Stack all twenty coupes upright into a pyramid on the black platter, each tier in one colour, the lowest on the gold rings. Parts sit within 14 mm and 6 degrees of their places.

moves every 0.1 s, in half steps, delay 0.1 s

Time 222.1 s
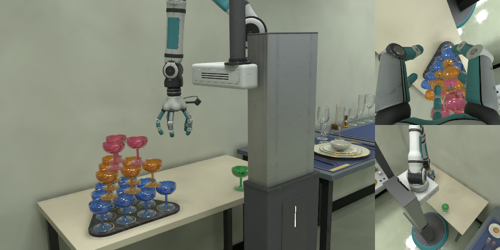C512 R485588636500600500426500433101t500442646i555482647m535547646r466547646l445482646e502425632

R590556543
R590554543
R590554543
R591554542
R594554542
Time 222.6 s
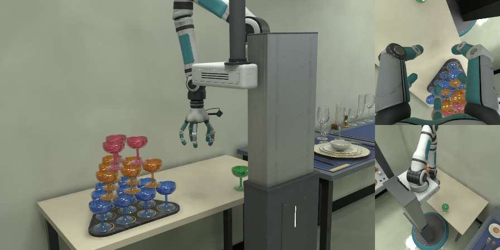C512 R510605650500600499426499433101t500442646i555482647m535547646r466547646l445482646e499444662

R594554542
R592552540
R593552539501500498500
R592554537
R589558538
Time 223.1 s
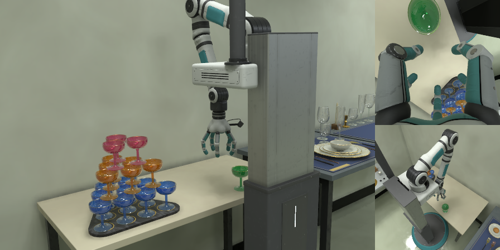C512 R532618660500600499425499433101t500442646i555482647m535547646r466547646l445482646e516459687

R585556537
R573550532
R557542526
R537530516
R522518508
